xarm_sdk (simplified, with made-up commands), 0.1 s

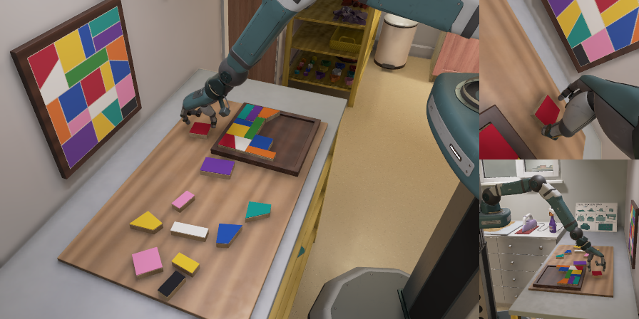R 654 -319 52, -5 -24 -97, 98 -17 0, 42, tips 15 8 125, 15 86 125, 7 44 74. Base. Camera 492 621 746, 3 -75 -66, -100 -5 0
arm.set_servo_cartesian([654.1, -318.9, 52.3, -179.9, 14.3, 80.0])
arm.set_gripper_position(372)
arm.move_thumb(15.0, 7.6, 124.6)
arm.move_index(14.8, 85.5, 125.3)
arm.move_middle(6.6, 43.7, 73.7)
base.move(0.0, 0.0, 0.0)

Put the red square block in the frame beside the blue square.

arm.set_servo_cartesian([654.2, -318.9, 48.2, -179.9, 14.4, 79.9])
arm.set_gripper_position(370)
arm.move_thumb(15.0, 7.4, 124.6)
arm.move_index(14.8, 85.3, 125.3)
arm.move_middle(6.7, 43.9, 73.5)
